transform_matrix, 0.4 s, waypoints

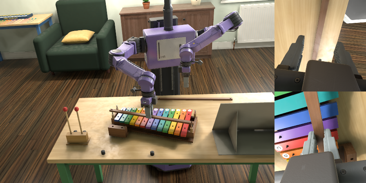R 636 -244 114, 0 1 -100, 87 -49 0, 17. L 348 38 124, 0 0 -100, -97 26 0, 60. Base. Camera 1826 -391 913, -88 7 -48, 12 99 -8
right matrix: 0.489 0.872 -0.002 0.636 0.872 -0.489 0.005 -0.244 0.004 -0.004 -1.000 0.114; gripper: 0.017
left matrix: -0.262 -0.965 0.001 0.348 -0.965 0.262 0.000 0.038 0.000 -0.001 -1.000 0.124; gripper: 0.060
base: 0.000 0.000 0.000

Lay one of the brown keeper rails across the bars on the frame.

right matrix: 0.489 0.872 -0.001 0.636 0.872 -0.489 0.006 -0.244 0.005 -0.004 -1.000 0.102; gripper: 0.010
